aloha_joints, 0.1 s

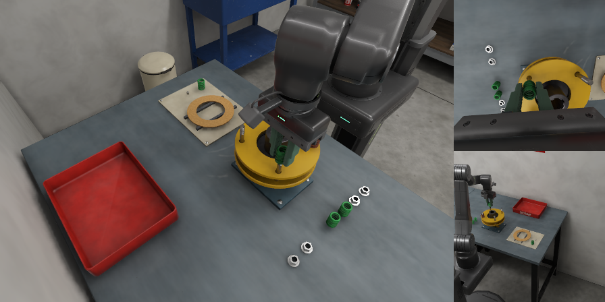R joints -20 33 83 0 64 21, 549 110 173, 0 -1 -100, 0 -100 1, 23. Torso joints 493. Base. Camera 843 299 581, -41 -49 -77, -76 65 -1
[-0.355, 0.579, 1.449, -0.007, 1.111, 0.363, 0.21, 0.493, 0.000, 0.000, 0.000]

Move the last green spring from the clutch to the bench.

[-0.377, 0.553, 1.409, -0.006, 1.180, 0.384, 0.15, 0.493, 0.000, 0.000, 0.000]
